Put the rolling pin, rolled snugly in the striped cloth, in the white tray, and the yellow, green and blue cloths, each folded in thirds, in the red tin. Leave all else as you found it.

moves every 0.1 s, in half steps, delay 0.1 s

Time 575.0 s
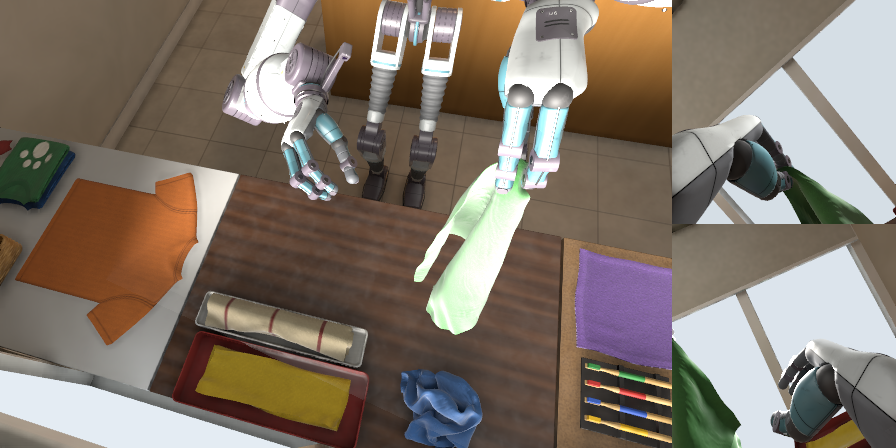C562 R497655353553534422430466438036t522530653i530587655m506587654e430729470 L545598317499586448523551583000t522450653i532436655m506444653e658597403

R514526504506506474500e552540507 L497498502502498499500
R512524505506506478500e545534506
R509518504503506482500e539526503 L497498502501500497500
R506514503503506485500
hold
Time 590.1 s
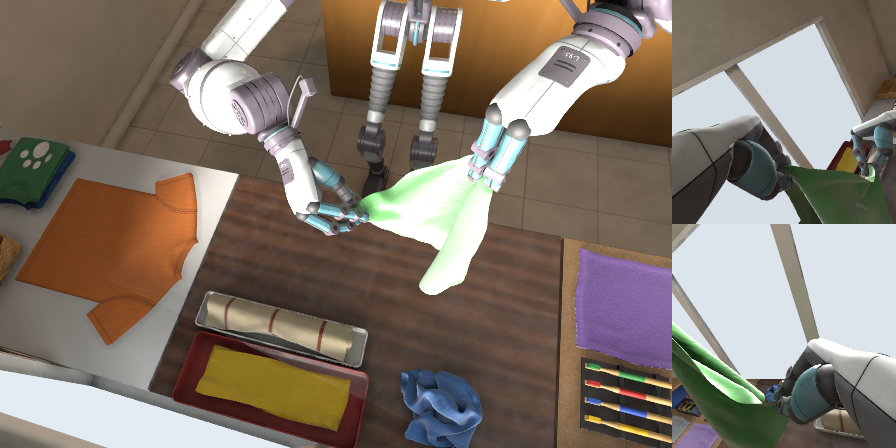C562 R503664342575564481477497403000t521549654i531562655m505561654e407690457 L544615329479595478566530569000t522449653i532436655m506443653e671610407

R460492527506504531500 L497542518507482496500e499492503
R463492528505504529500 L495542519507484496500e498492501
R463492528505502529500 L495544519507484496500e497496499
R466492529505502529500 L493544520505484497500e496498498
R469496530505502529500 L493548520505484497500
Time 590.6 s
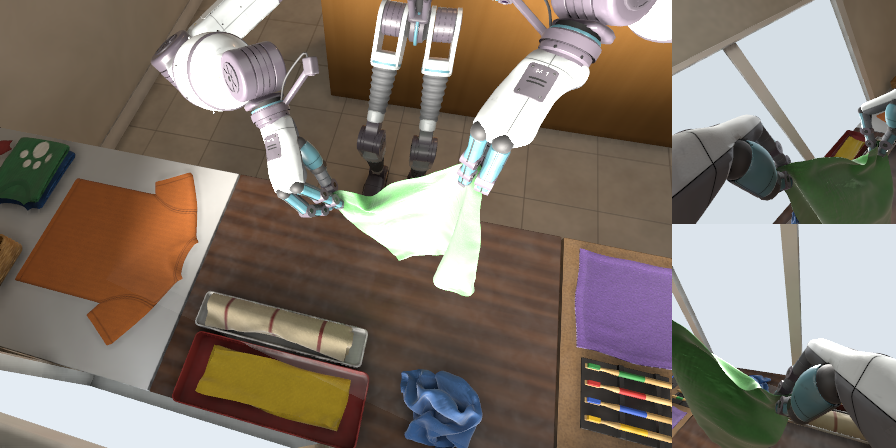C562 R492662349556581482475495403000t521549654i531562655m505561654e401679459 L543625334485597481556524579000t522449653i532436655m506443653e670609407

R472492528504502528500 L494542522505486497500
R477496527505502525500 L495544524507486496500
R479496528505502525500 L495546524507486496500
R480496530505502525500 L494548526505486497500
R483496531505502525500 L494548529505486497500e495498496
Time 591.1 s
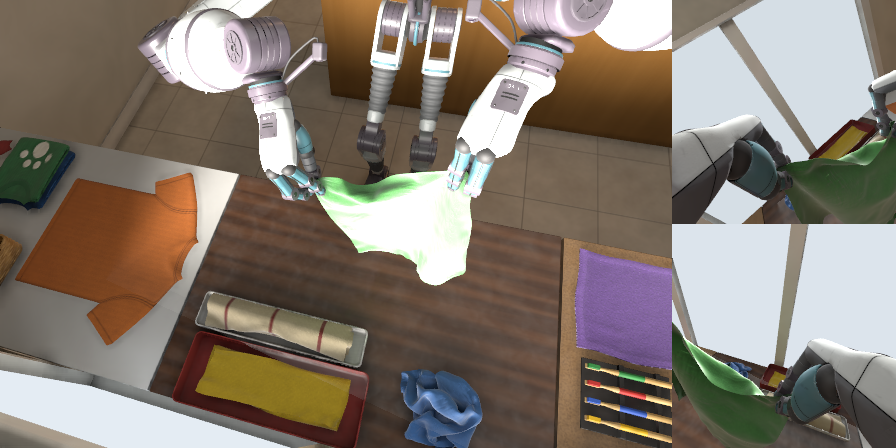C562 R484662356535592484474493404000t521549654i531562655m505561654e397671460 L542637339490598484545519587000t522449653i532436655m506444653e669610406

R485496534505502525500 L494548534505486497500e495498496
R486496536504502523500 L494548534505488497500e490496494
R486500536506502522500 L494552534505488497500
R488498532506502522500 L493548532505488497500
R490498531506502522500 L495548531505488497500
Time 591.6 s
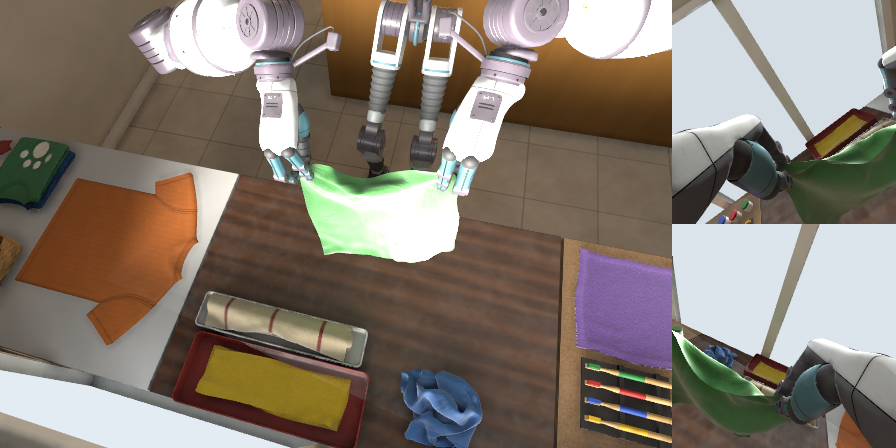C562 R479662365516598487474491404000t521549654i531562655m505561654e395664460 L541649347494599487536514592000t522449653i532436655m506444653e668610404

R491498528504502519500 L497544527505490497500
R492498526503502517500 L496538525503492498500
R494500522504502514500e496480500 L496530521503494498500
R496498516502502511500 L496522516502494499500
R497498511501500506500 L498512508502496499500
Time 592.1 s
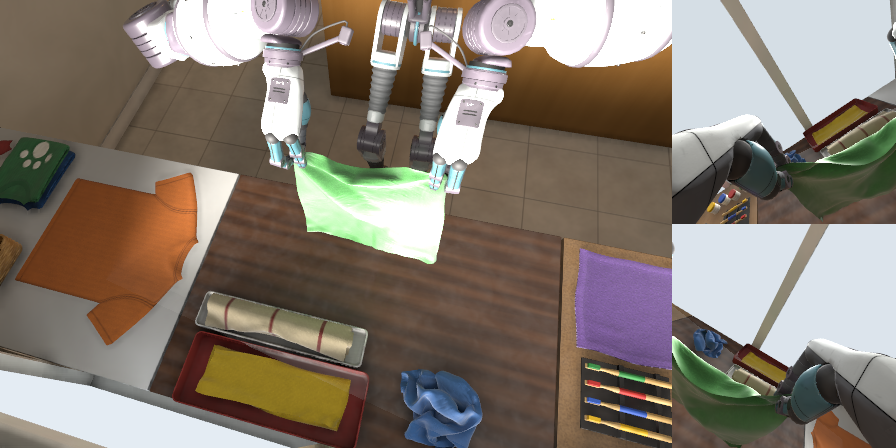C562 R477662372500599489474490404000t521549654i531562655m505561654e395659460 L540660354497599490528511595000t522449653i532436655m506444653e666612402

L499506503
hold
hold
hold
hold
